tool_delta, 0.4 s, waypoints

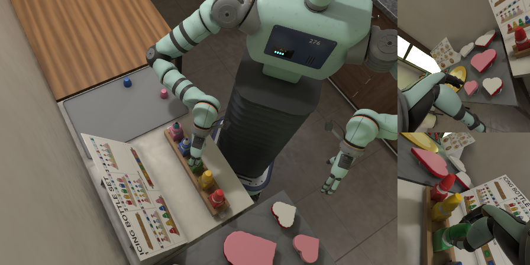R 61 1012 394, 0 100 0, -32 0 -95, 27, tips 14 19 104, 18 58 105, 4 59 105. L 460 892 298, 0 100 0, 31 0 95, 81, tips 13 10 103, 18 -89 104, 3 -90 105. Base. Camera 1137, 6 90 44, 100 -7 0

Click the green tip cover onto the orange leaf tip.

R500499501500500500498t500499500i500500500m500500500 L500500500500500500500 B500500500
